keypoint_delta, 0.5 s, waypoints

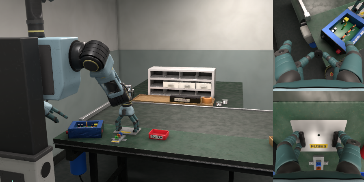R -66 570 1578, 0 100 0, 95 0 -32, 96, tips 19 -55 132, 19 57 132, -19 57 133, -19 -56 133. L -458 491 1560, 49 71 51, 72 0 -69, 112, tips 19 75 127, 19 -75 127, -19 -18 130, -19 18 130. Base. Camera 591, -1 22 98, 100 2 0

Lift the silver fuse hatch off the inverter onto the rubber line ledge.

R500501500493499503508499498t500495501i500505501m500505501r500495501 L500500500500500500500500500t500500500i500500500m500517493r500483493 B500500500
